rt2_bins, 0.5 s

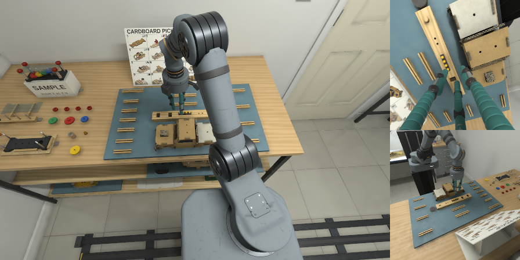R 557 204 125, 0 0 -100, -93 -37 0, 38. Base. Camera 10 164 775, 54 -3 -84, -6 -100 0

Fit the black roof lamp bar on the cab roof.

0 151 112 99 127 128 57 180 128 128 128
